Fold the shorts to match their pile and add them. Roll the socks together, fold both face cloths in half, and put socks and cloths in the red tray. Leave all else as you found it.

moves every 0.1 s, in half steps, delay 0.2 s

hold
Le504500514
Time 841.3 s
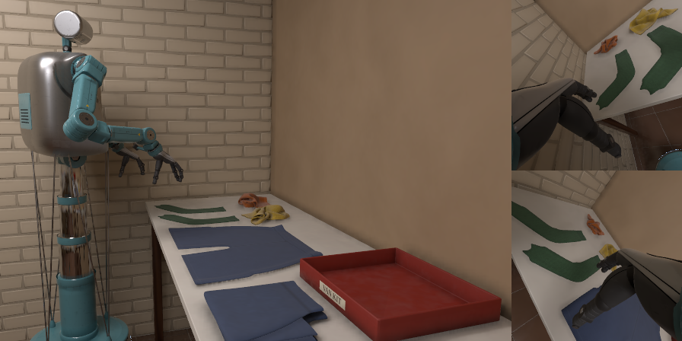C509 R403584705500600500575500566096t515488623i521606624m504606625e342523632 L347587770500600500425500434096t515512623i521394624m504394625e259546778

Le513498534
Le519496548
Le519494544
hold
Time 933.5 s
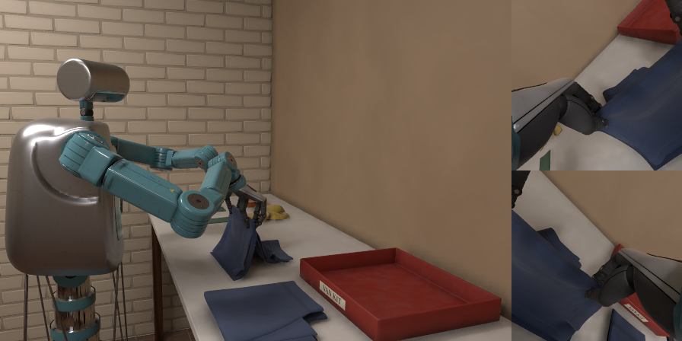C509 R497597582499600500595501532005t515530625i521549625m506550626e460571506 L480597631499600500405499468003t515468625i522450626m505449625e406557675

R500446500 L500448500
R500446500 L500446500e506468501
R500446500 L500446500e506466501
R500448500 L500448500
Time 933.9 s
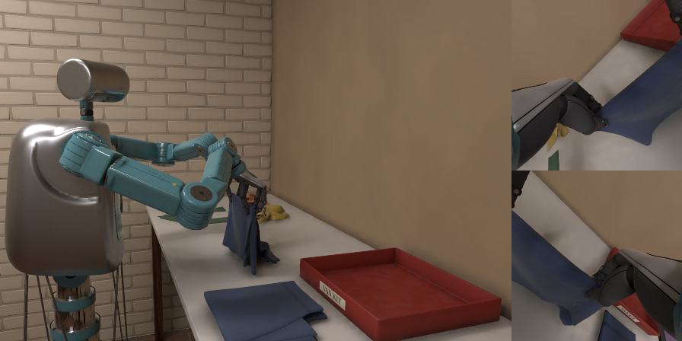C509 R497585583499600500595501532005t515530625i521549625m506550626e462566509 L480585631499600500405499468003t515468625i522450626m505449625e407551675

R500448500 L500448500
R500446500500502498500 L500446500
R500446500 L500446500
R498448500e513456504 L500446500500500498500
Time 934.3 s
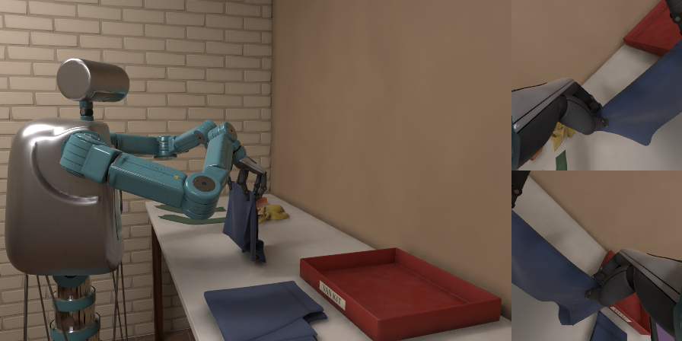C509 R497574583499600500595500532005t515530625i521549625m506550626e465560511 L481574631499600500405499468003t515468625i522450626m505449625e409545675

R500448500e514444498 L500448500
R500446500e512442496 L500448500
R500450500e508448499 L500450500
R500468500e504468497 L500468500
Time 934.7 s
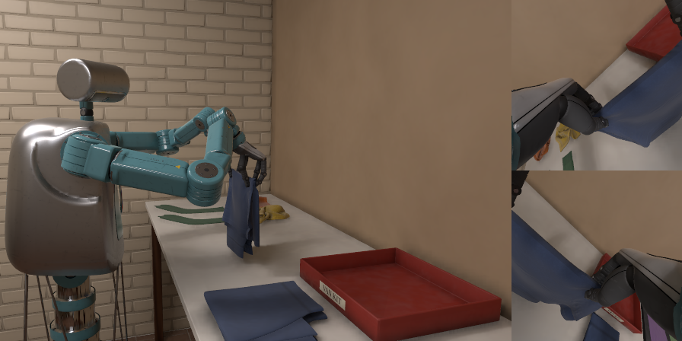C509 R497563583500600500595500531005t515530625i521549625m506550626e467549512 L481563631500600500405500468003t515468625i522450626m505449625e410539674

hold
hold
hold
hold
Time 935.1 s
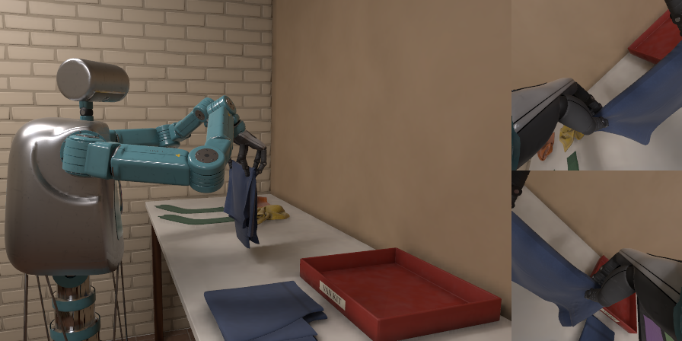C509 R497557583500600500595500531005t515530625i521549625m506550626e468545512 L481557631500600500405500468003t515468625i522450626m505449625e411537673

hold
hold
hold
hold
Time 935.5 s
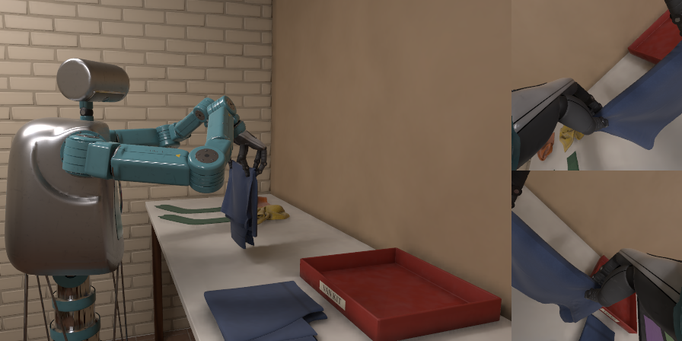C509 R497558583500600500595500531005t515530625i521549625m506550626e468545512 L481557631500600500405500468003t515468625i522450626m505449625e411537673

B500499500
B500494500
B500486500
B500476500
